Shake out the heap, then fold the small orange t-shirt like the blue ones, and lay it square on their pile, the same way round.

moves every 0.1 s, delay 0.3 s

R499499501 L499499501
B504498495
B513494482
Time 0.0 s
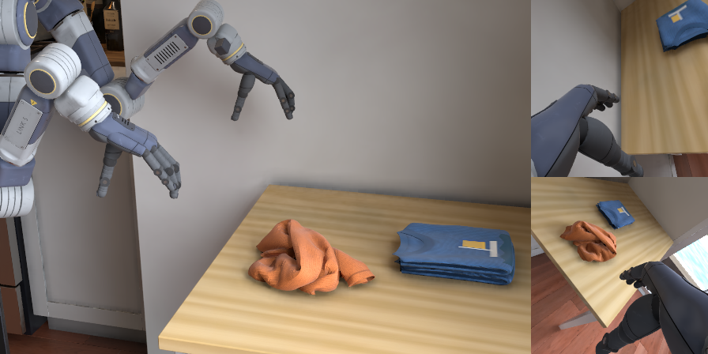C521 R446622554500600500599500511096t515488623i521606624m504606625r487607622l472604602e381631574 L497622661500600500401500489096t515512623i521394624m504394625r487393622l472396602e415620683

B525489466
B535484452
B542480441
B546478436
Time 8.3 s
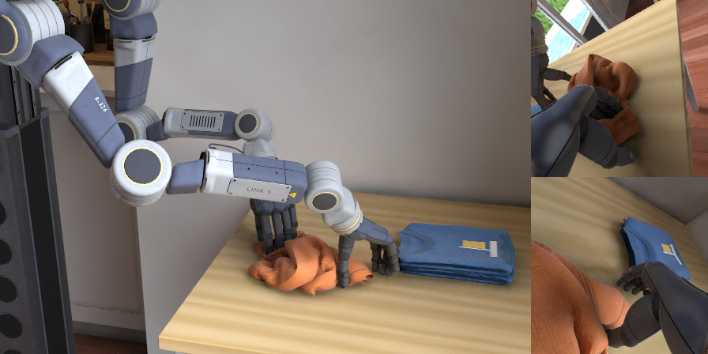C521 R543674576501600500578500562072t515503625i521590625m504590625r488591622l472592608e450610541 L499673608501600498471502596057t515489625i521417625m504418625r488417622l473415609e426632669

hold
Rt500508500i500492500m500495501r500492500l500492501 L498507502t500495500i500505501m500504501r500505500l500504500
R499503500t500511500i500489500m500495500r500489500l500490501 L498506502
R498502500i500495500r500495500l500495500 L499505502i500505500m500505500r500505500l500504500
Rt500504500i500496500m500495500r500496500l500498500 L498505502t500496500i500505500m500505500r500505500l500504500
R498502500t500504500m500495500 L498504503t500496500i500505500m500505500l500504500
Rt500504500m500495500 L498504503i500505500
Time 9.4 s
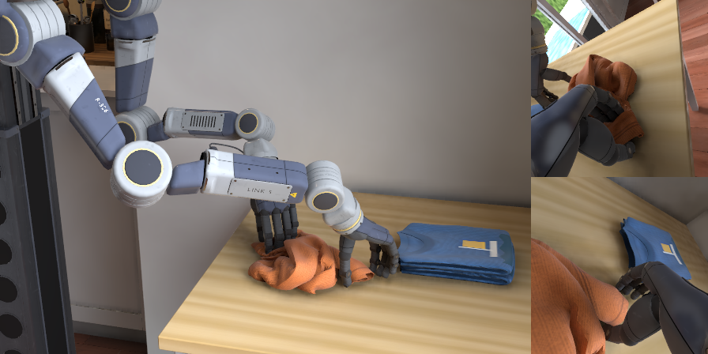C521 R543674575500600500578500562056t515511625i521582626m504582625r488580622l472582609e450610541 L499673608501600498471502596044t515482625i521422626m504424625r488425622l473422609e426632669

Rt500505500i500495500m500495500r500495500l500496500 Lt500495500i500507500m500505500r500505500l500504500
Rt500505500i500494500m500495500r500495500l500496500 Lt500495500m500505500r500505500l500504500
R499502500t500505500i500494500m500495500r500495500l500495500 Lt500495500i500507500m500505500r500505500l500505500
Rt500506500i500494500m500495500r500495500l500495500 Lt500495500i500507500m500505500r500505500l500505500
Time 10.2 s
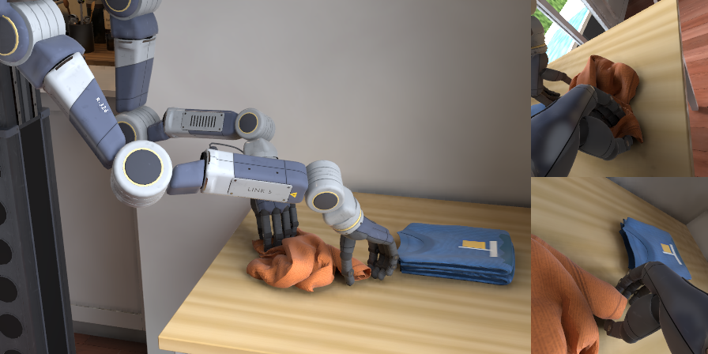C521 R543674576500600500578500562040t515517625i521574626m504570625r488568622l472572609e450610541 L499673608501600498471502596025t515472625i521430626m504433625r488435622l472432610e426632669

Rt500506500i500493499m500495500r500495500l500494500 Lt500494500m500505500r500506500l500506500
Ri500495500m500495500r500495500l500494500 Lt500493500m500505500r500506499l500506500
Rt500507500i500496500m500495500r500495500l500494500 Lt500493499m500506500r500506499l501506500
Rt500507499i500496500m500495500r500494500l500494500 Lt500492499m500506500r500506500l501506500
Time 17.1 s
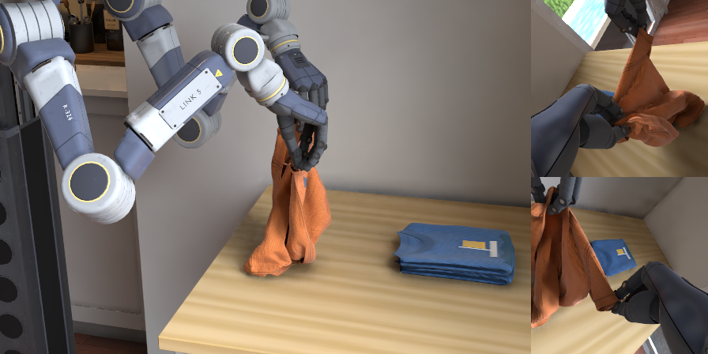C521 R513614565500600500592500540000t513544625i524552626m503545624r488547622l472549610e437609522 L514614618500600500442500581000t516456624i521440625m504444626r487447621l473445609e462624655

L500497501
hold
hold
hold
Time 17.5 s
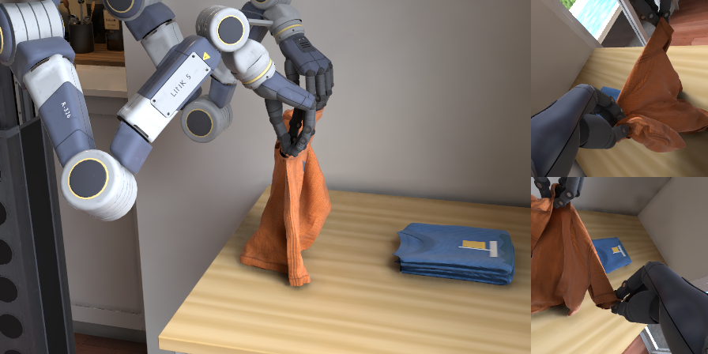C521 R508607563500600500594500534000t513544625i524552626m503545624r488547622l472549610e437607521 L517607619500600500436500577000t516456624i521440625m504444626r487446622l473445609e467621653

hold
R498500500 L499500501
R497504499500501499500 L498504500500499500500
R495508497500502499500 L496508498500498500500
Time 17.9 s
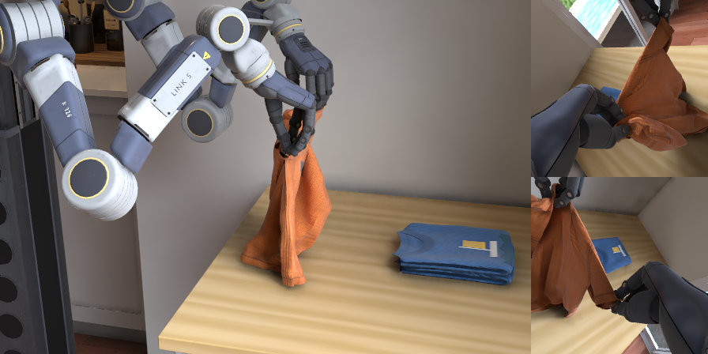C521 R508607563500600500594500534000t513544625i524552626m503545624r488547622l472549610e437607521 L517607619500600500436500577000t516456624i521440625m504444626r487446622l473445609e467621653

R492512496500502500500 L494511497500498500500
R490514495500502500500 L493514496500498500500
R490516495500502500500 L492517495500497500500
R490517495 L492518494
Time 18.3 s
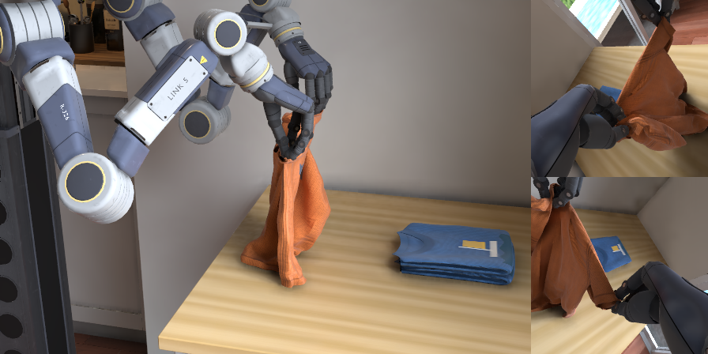C521 R508609563500600500595500533000t513544625i524552626m503545624r488547622l472549610e435609521 L517609618500600500435500576000t516456624i521440625m504444626r487446622l473445609e465622654

R489519495500502500500 L492519494500498499500
R489520493e478513508 L493520494
R490520493500502500500e478511508 L493521493500498500500
R492520493 L493521493500497500500
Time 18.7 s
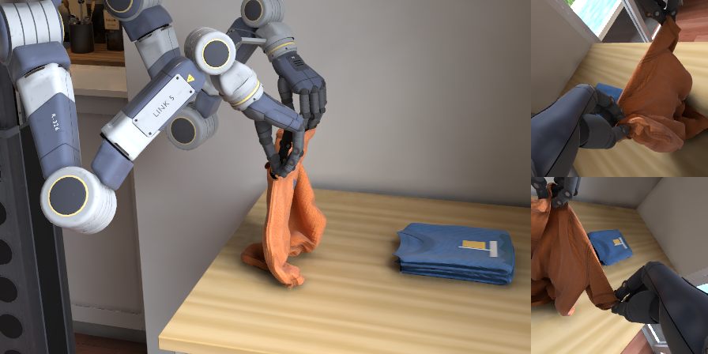C521 R504616560500600500595500530000t513544625i524552626m503545624r488547622l472549610e427615524 L514616616500600500433500574000t516456624i521440625m504444626r487446622l473445609e458626655

R493520494499502500500 L494520494
R495520494499502500500 L496520494500498500500
R498519494500502500500 L499520494500498500500
R500519493500502500500 L501519494500498500500
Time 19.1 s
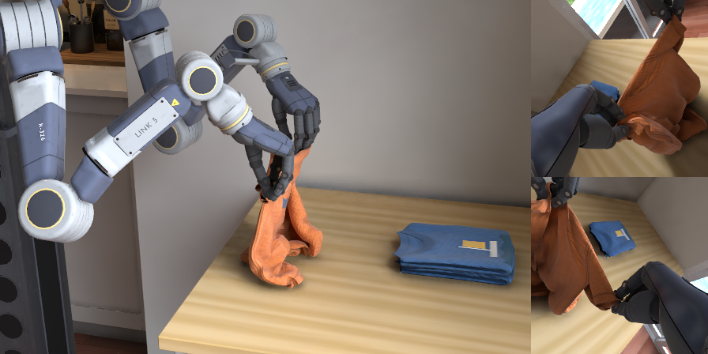C521 R500624558500600500596500527000t513545625i524552626m503545624r488547622l472549610e417621528 L511624613500600500431500573000t516456624i521440625m504444626r487446622l473445609e449629658

R502519492500502500500 L504520493500497500500
R504519492500502500500 L506520492
R507520492 L509521492500498500500
R509520492500502500500 L511521492500497500500
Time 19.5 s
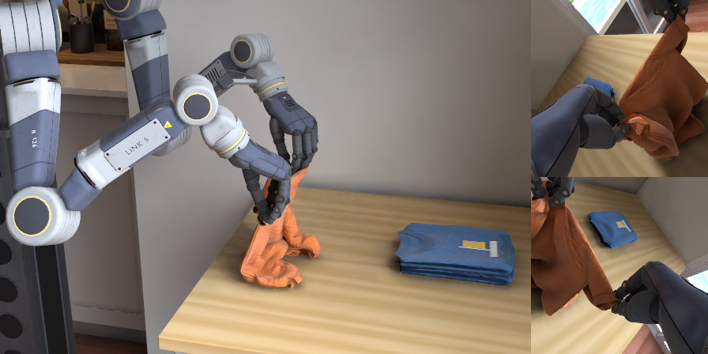C521 R499633555500600500597500524000t513545625i524552626m503545624r488547622l472549610e411625534 L510633610500600500429500571000t516456624i521440625m504444626r487446622l473445609e443631661

R510520491 L513521492
R511519491500502499500 L514520491499498499500
R512519491500502499500 L515519491499498499500
R512518491500502500500 L515519491500498500500
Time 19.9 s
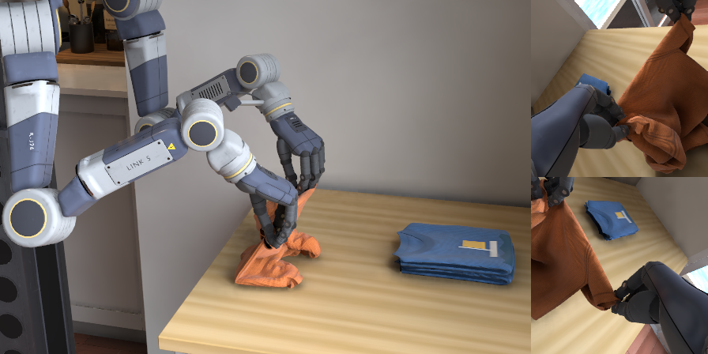C521 R502643551500600500598500521000t514545625i524552626m503545624r488547622l472549610e409627537 L514643606499600501427499568000t516456624i521440625m504444626r487446622l473445609e442631661

R512517491500502500500 L515518492500497500500
R513516492e506496492 L515516492
R513515492499501499500e507495491 L516516492
R514514492 L517515492
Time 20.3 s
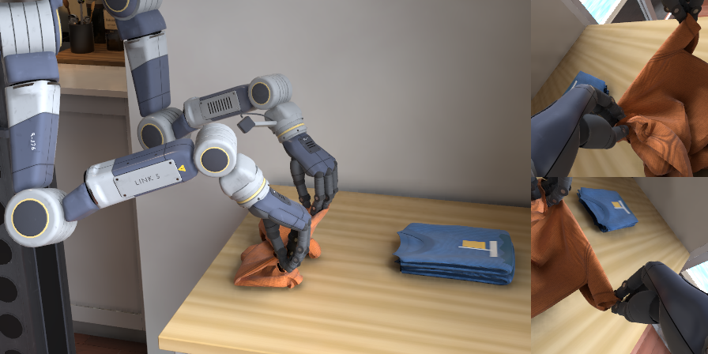C521 R508652546499600500598500519000t514545625i524552626m503545624r488547622l472549610e410627537 L521652601499600500425499566000t516456624i521440625m504444626r487446622l473445609e444631660

R516514492 L518515492
R517514491 L520515491500499499500
R518513491 L522515491
R518512491 L521513492
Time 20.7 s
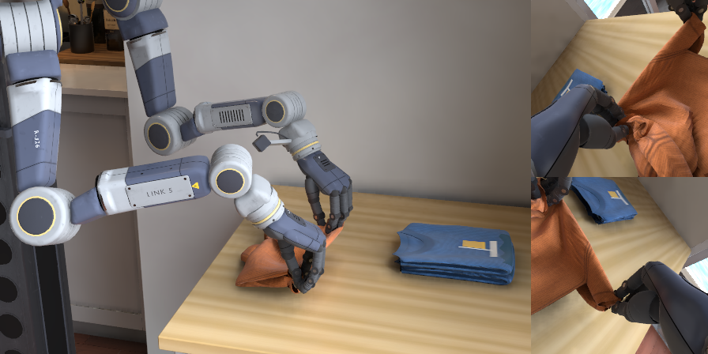C521 R514660543500600500599500517000t514545625i524552626m503545624r488547622l472549610e413625534 L528660597499600500424499565000t516456624i521440625m504444626r487446622l473445609e448630657

R517511492 L520512493
R515510493 L518511493
R513507494 L515509495
R510505495 L512506496
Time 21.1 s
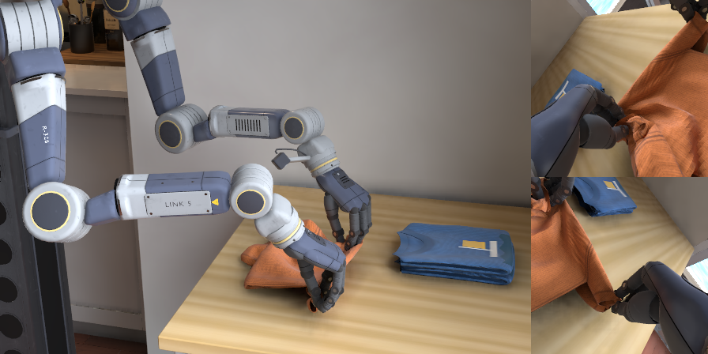C521 R522667539500600500599500517000t514545625i524552626m503545624r488547622l472549610e419622531 L537666593500600500424499565000t516456624i521440625m504444626r487446622l473445609e454627654

R506502497 L507503498
hold
hold
hold
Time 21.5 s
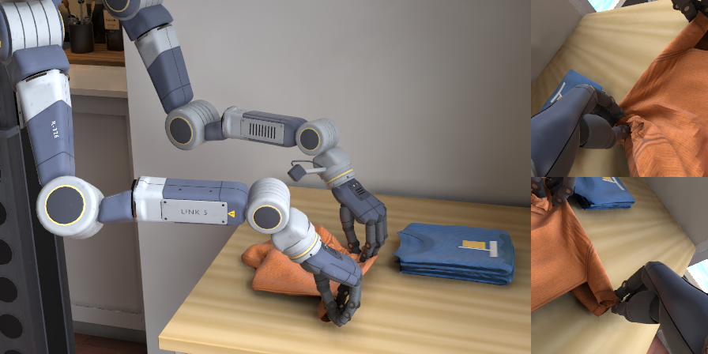C521 R528671536500600499599500517000t514545625i524552626m503545624r488547622l472549610e425619529 L544671590500600500424500565000t516456624i521440625m504444626r487446622l473445609e460624651

hold
hold
Lt502475487i499510496m500509495r500501500l499499500
Lt500494496i499501499m500498498r500492501l499492501
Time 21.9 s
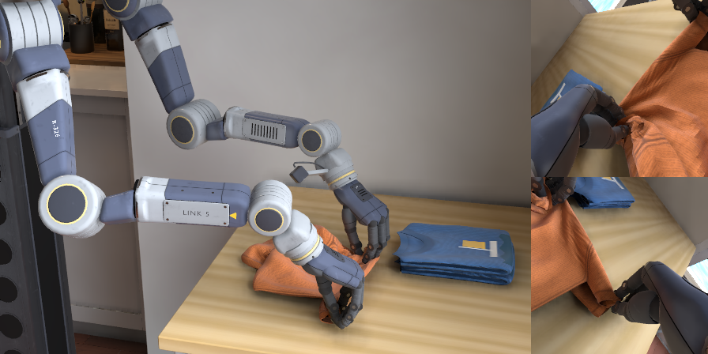C521 R528671536500600499599500517000t514545625i524552626m503545624r488547622l472549610e425619529 L544671590500600500424500565000t516456624i521440625m504444626r487446622l473445609e460624650

Lt499517501i500489501m500486500r500486500l499485501
Lt500523501i500484501m501482500r500482500l500482500
Lt499530501i500485501m500486500r500487499l500488500
Lt500525499i500492500m500490499r500487498l501491499
Lt499519498i500498500m500496500r500493499l501494499
Lr500497500
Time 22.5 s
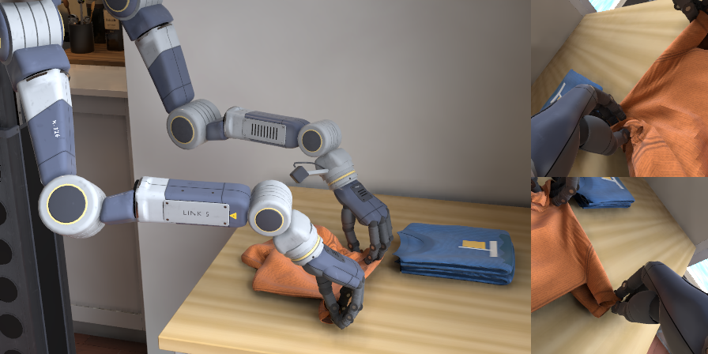C521 R528671536500600499599500517000t514545625i524552626m503545624r488547622l472549610e425619529 L544671590500600500424500565020t515466624i521430625m504432626r488433622l472431610e460624650

Lt500506500r500502501l500499500
L499499501t500489501i500504500m500502500r500506501l500504500
L499498501t501475499i500509499m500505499r500506500
L499497501t502466495i500514497m500507498
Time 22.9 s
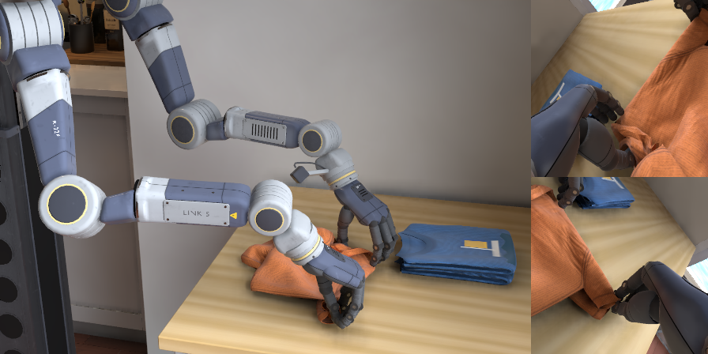C521 R528671535500600500599500517000t513545625i524552626m503545624r488547622l472549610e425619529 L544671590500600500424500565052t515490623i521423625m504423625r488421621l473422609e461624650

L498496502t502476495i500512497m500508498r500505500l500505500
L498495502t501492498i500507499m500507499r500507500l500508500
L498495502t499504502i500501501m500505500r500508500l500508500
L497494502t499507503m500503501r500507500l500506500
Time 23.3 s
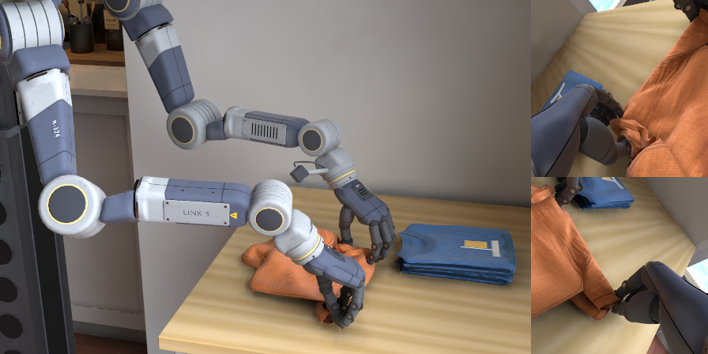C521 R528671536500600500599500517000t513545625i524552626m503545624r488547622l472549610e425619529 L544671590500600500424500565033t515476623i521429625m504427625r488427622l473425609e460624651

L497492503t499507502i500498501m500500501r500502500l499502500
L497489504t499512502i500491501m500493501r500492501l499493501
L496485506t499519502i500483502m500485501r500483500l500486501
L495481508t500520502i500482501m500485501r500486500l500484500
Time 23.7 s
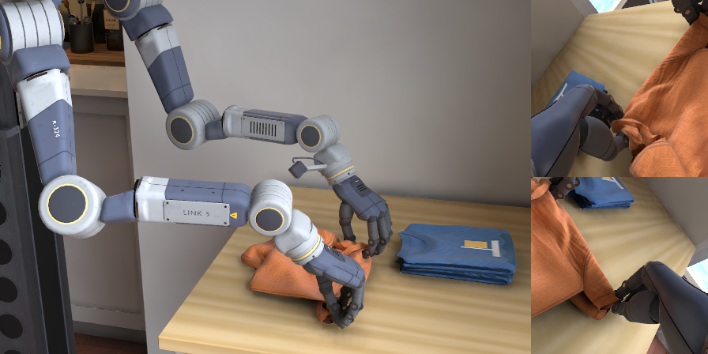C521 R528671536500600500599500517000t513545625i524552626m503545624r488547622l472549610e425619529 L544668590500600500424500564015t516466622i521437624m504435624r488436622l473434609e460624651

L495477510i500488500m500488500r500489499l501489499
R499499501 L495474511r500493500l500492499
L494475512r500495500
L493477513
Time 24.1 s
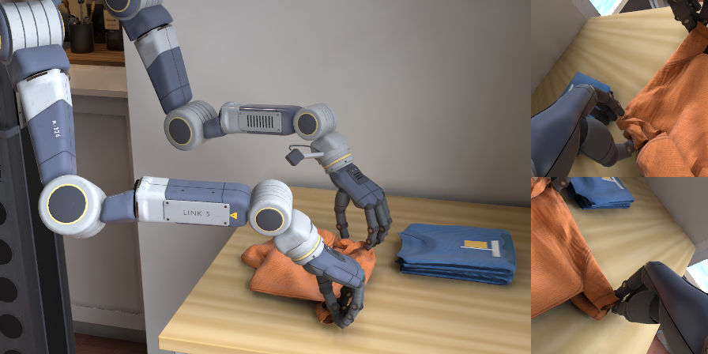C521 R528671536500600500599500517000t513545625i524552626m503545624r488547622l472549610e425619529 L542662593500600500424500565048t515484625i521421626m504422626r488423622l472421610e459625652

L493478515
L492479517500502500500
L491480519
L490481522500502501500
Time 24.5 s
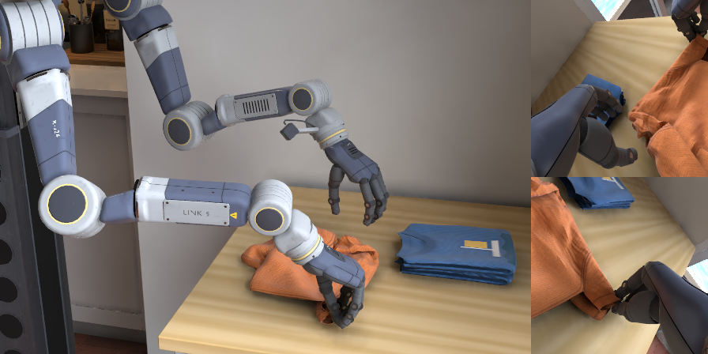C521 R528671536500600500599500517000t513545625i524552626m503545624r488547622l472549610e425619529 L540651598500600500424500564060t515491625i521416625m504415625r488416622l472413609e458626653

L489482525500503501500
L488482526500503500500
L488483526500502500500
L489484525500502500500
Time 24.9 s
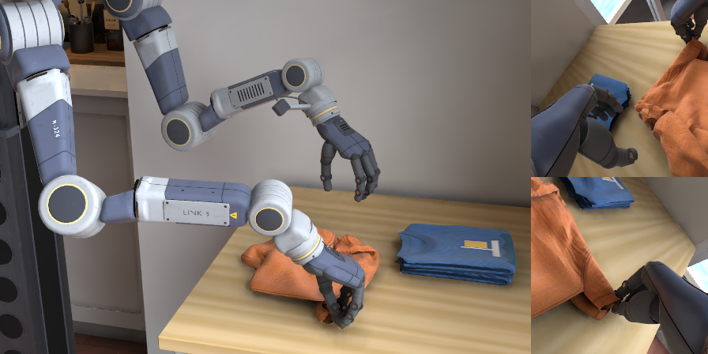C521 R528671536500600500599500517000t513545625i524552626m503545624r488547622l472549610e425619529 L536643606500600500425500566060t515491625i521416625m504415625r488415622l472413609e456627656

L490486522500502500500
L492489518500502501500
L494492512500502501500
L497496506
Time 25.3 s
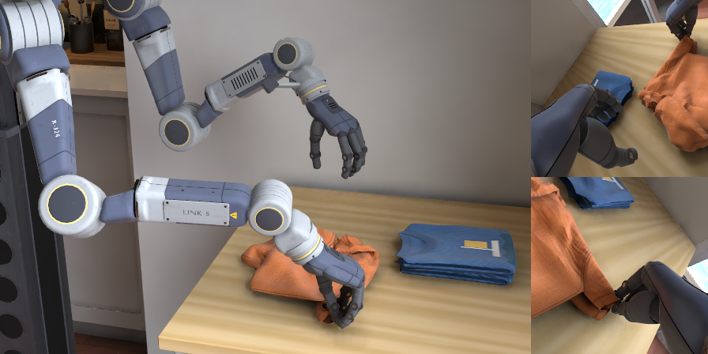C521 R528671536500600500599500517000t513545625i524552626m503545624r488547622l472549610e425619529 L531635617501600500428501569060t515491625i521416625m504415625r488415622l472413609e454628659

hold
hold
L495503497501503500500
L490508494500505500500
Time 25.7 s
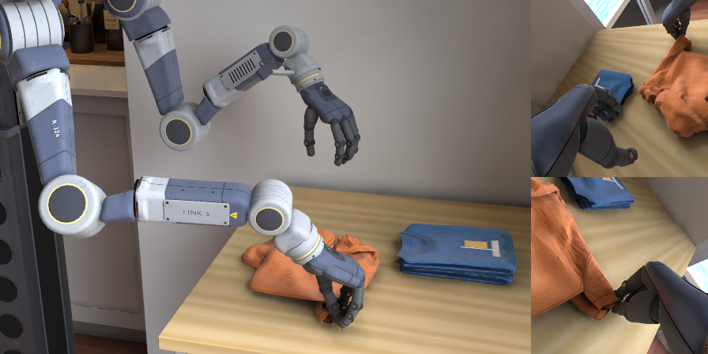C521 R528671536500600500599500517000t513545625i524552626m503545624r488547622l472549610e425619529 L529632623500600499430501571060t515491625i521416625m504415625r488415622l472413609e454628660

L487511491500505500500
L484513489500506500500
L482516488500506500500
L481517487500505500500
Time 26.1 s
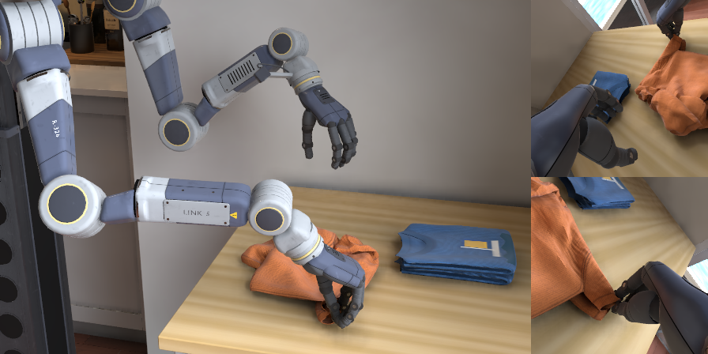C521 R528671536500600500599500517000t513545625i524552626m503545624r488547622l472549610e425619529 L527634621500600500432500574060t515491625i521416625m504415625r488415622l472413609e453628660

L481517486500505500500
L481516487500506500500
L482516488499506500500
L483515489499506500500
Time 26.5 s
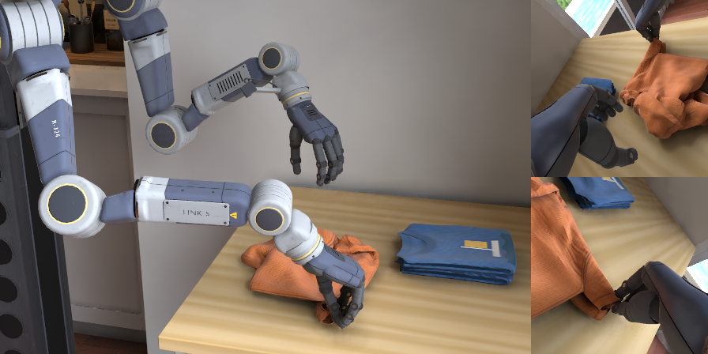C521 R528671536500600500599500517000t513545625i524552626m503545624r488547622l472549610e425619529 L521640617500600500438500579060t515491625i521416625m504415625r488415622l472413609e446630662

L486512491500505500500
L489509493500505499500
L494505496
L498501499500501500500
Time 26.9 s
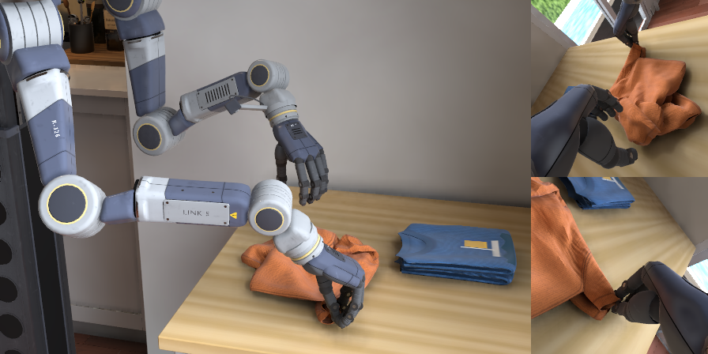C521 R528671536500600500599500517000t513545625i524552626m503545624r488547622l472549610e425619529 L512648610500600500446500584060t515491625i521416625m504415625r488415622l472413609e439632664

hold
hold
hold
L499499501
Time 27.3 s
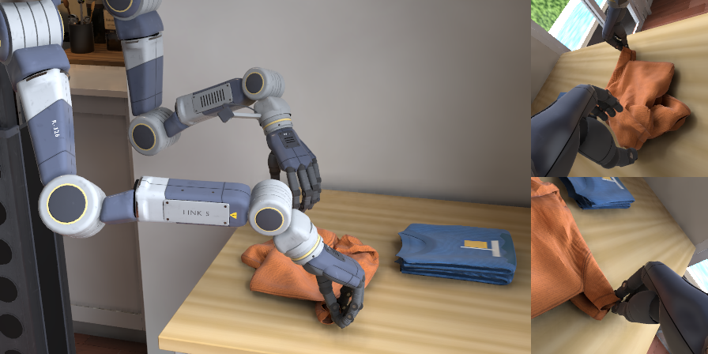C521 R528671536500600500599500517000t513545625i524552626m503545624r488547622l472549610e425619529 L509651608500600500450500587060t515491625i521416625m504415625r488415622l472413609e437632664

L499498502
hold
hold
hold
L499503501497504499500t500493500i500505500m500508500r500505500l500508500
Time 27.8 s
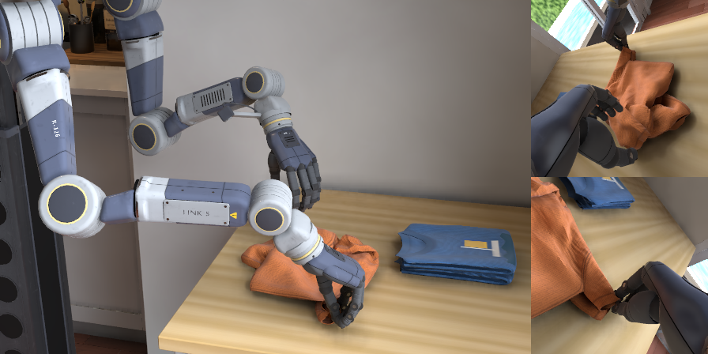C521 R528671536500600500599500517000t513545625i524552626m503545624r488547622l472549610e425619529 L509650608500600500450500587060t515491625i521416625m504415625r488415622l472413609e437632664

L500507503495508498500t500490500m500510500l500510500
L501510504495509498500t500496499i500505500m500505500r500505500l500504500
L501511505495510498500t500496499i500505500m500504500r500505500l500503500
L501512505494510498500t500497500i500505500r500505500
L501513504494509498500t500494500i500502500
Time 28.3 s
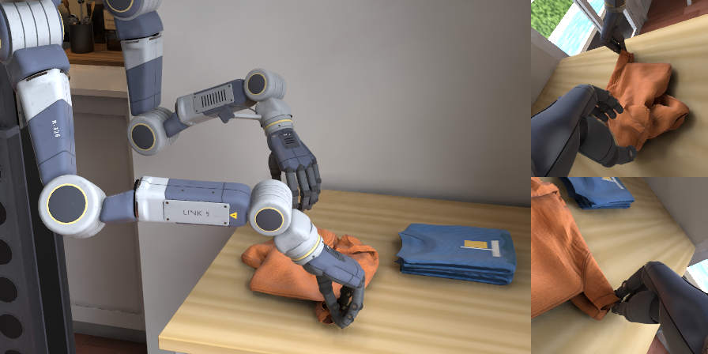C521 R528671536500600500599500517000t513545625i524552626m503545624r488547622l472549610e425619529 L509652608502600496456504590049t515485625i521420625m504422625r488419622l472420609e436632665

L500512503495509498500t500499500i500502500
L500511503495509498500i500501500
L499510502497506499500
L499510501
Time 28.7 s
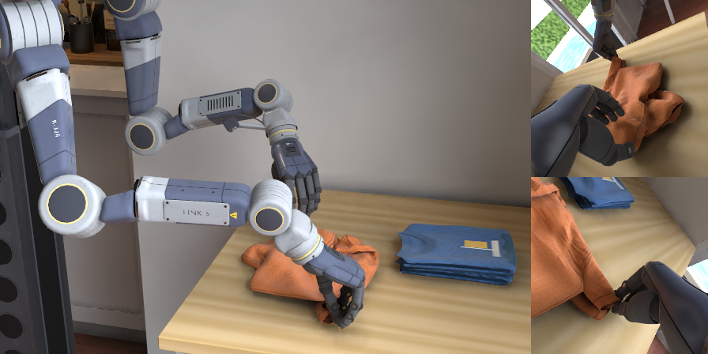C521 R528671536500600500599500517000t513545625i524552626m503545624r488547622l472549610e425619529 L510657610503599488470513594040t515480624i521425625m504426625r488425622l472423609e435632666

L499510500
L499510500
L499509500
L499508500
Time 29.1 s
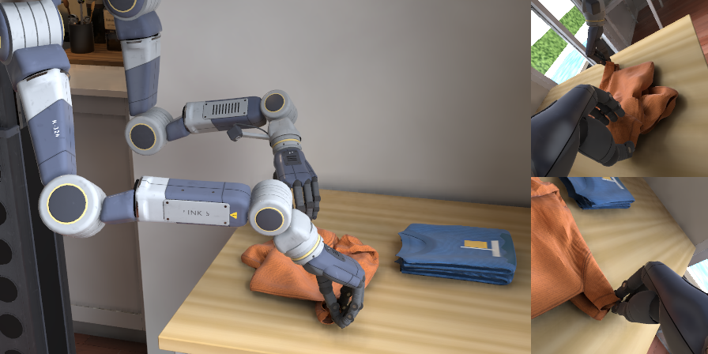C521 R528671536500600500599500517000t513545625i524552626m503545624r488547622l472549610e425619529 L510662610504598483479518596040t515481624i521426625m504426625r488425622l472423609e434632666

L499506500
L499503501
L499501501
hold
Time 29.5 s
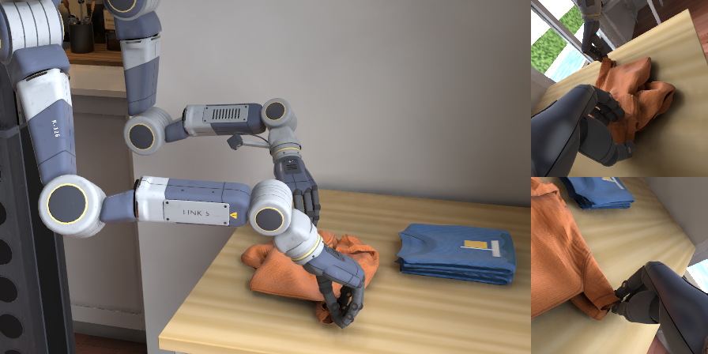C521 R528671536500600500599500517000t513545625i524552626m503545624r488547622l472549610e425619529 L510666610504598483478517596040t515481624i521426625m504426625r488425622l472423609e434632666

Lt500496500i500504500m500504500r500505500l500503500
Li500505500m500505500r500506500l500504500
Lt500496500i500505500m500505500r500506500l500504500
Lt500496500i500505500m500505500r500506500l500504500
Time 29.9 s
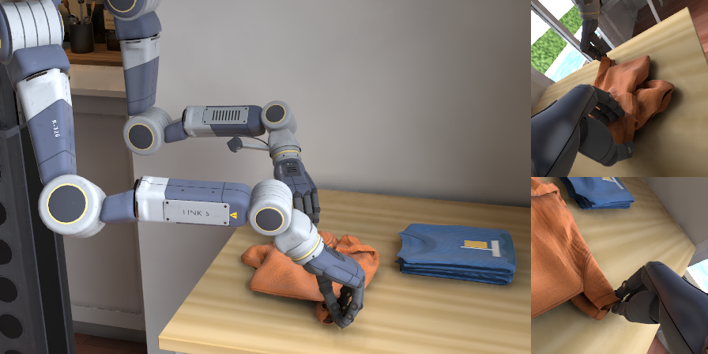C521 R528671536500600500599500517000t513545625i524552626m503545624r488547622l472549610e425619529 L510667610504598483478517596040t515481624i521426625m504426625r488425622l472423609e433632666

Lt500496500i500505500m500505500r500506500l500504500
Lt500496500i500505500m500505500r500506500l500505500
Lt500496500i500505500m500505500r500506500l500505500
Lt500496500i500505500m500505500r500506500l500506500
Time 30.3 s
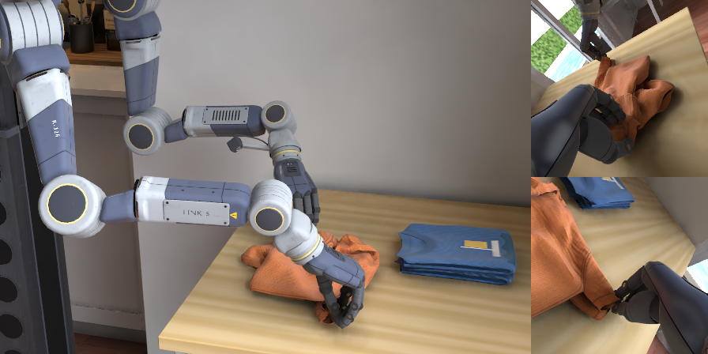C521 R528671536500600500599500517000t513545625i524552626m503545624r488547622l472549610e425619529 L510667610504598483478517596028t515476624i521432625m504433625r488433622l473429609e433632666

Lt500496500i500505500m500505500r500506500l500506500
Lt500496500i500505500m500505500r500506500l500506500
Lt499496500i500506500m500506500r500506499l500506500
Lt499495500i500506500m500506500r500506499l500506500
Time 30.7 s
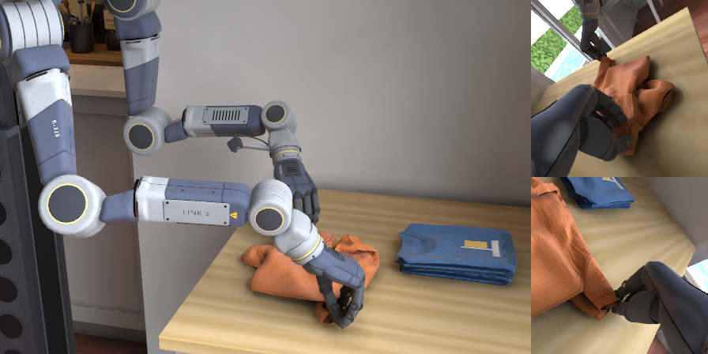C521 R528671536500600500599500517000t513545625i524552626m503545624r488547622l472549610e425619529 L510667610504598483478517596017t515471624i521439626m504439626r488441622l473436610e433632666

Lt500495500i500506500m500506500r500506500l500506500
Lt500495500i500506500m500506500l500506500
Lt500495500i500506499m500506500r500504500l500506500
Lt500495500i500506498m500505499l500505499
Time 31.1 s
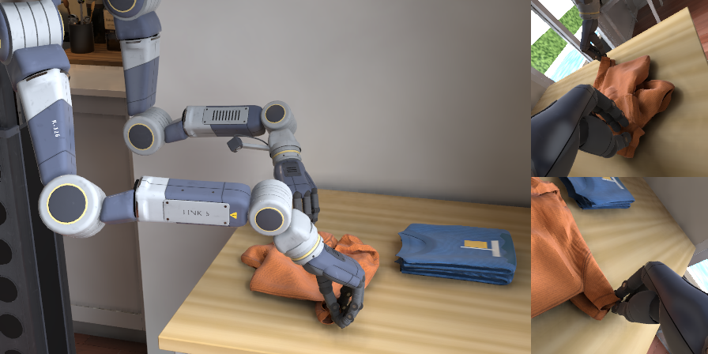C521 R528671536500600500599500517000t513545625i524552626m503545624r488547622l472549610e425619529 L510667610504598483478517596007t515467624i521445626m504445626r488448621l472442610e433632666

Lt500495500i500504499
Lt500494500
Lt500492499m500501500
Lt500492499
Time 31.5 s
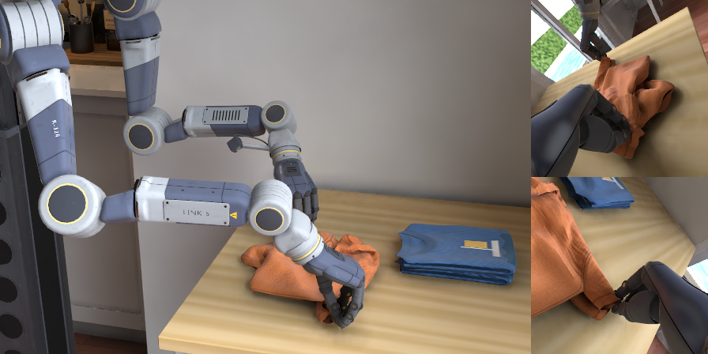C521 R528671536500600500599500517000t513545625i524552626m503545624r488547622l472549610e425619529 L510667610504598483478517596000t515462625i521451625m504452626r488453622l472450609e433632666

Lt501487495i499507497m500504498
Lt503476489i498513494m501507496
Lt504466484i497519491m501510494
Lm501509495
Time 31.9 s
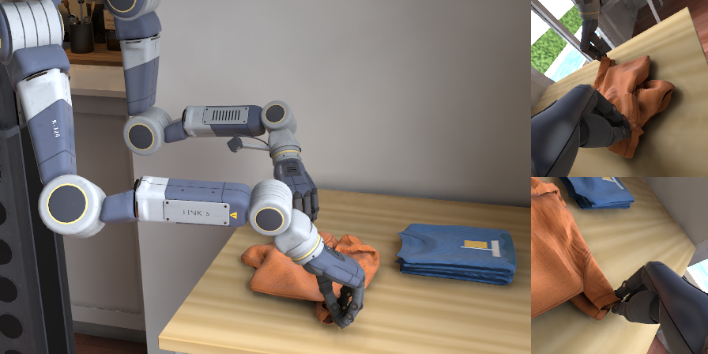C521 R528671536500600500599500517000t513545625i524552626m503545624r488547622l472549610e425619529 L510667610504598483478517596000t514459626i522450626m504452626r488453622l472451609e433632666

hold
L500497501t505472486
L500493502
L501489503
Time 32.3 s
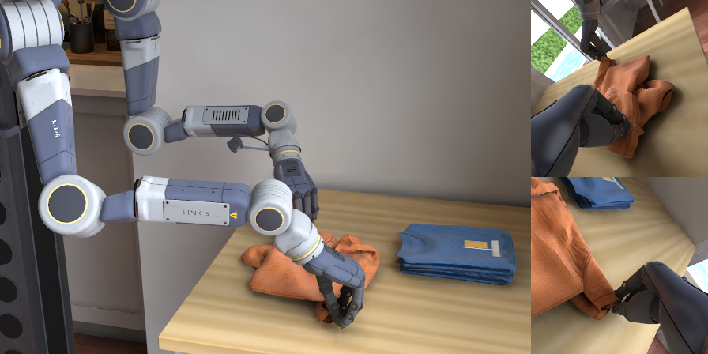C521 R528671536500600500599500517000t513545625i524552626m503545624r488547622l472549610e425619529 L510667610504598483478517596000t514453624i522449626m503453626r488453622l472451609e433632666

L502486503
L502485503
L502485503
L502486503
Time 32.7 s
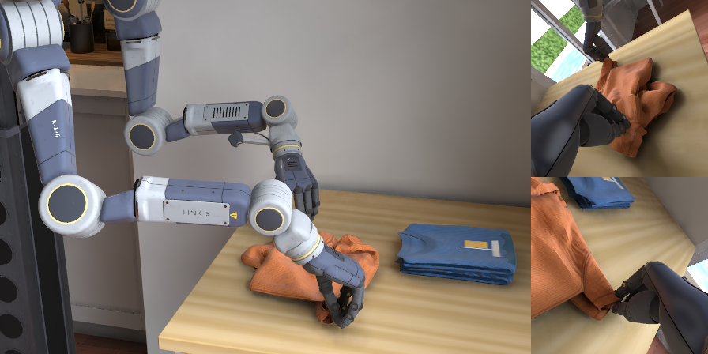C521 R528671536500600500599500517000t513545625i524552626m503545624r488547622l472549610e425619529 L511664611504598483478517596000t513451623i522449626m502453625r488454622l472451609e434632666

L501488503t502505501i499500500m502496500r500496500l500496500
L500492502t501506501
Lt500505500m501497500
Li500502499
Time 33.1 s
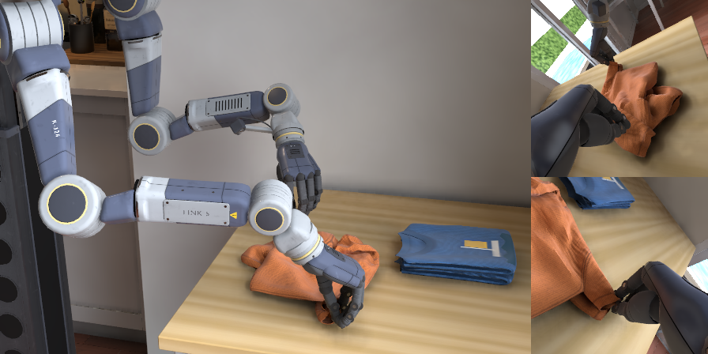C521 R528671536500600500599500517000t513545625i524552626m503545624r488547622l472549610e425619529 L512658612504598483478517596000t513452623i522449626m502453625r488453622l472451609e436632665

Lt500499499i500502499
Lt500497499i500502499
Lt501496498i500502499m500501499
Lt501496499
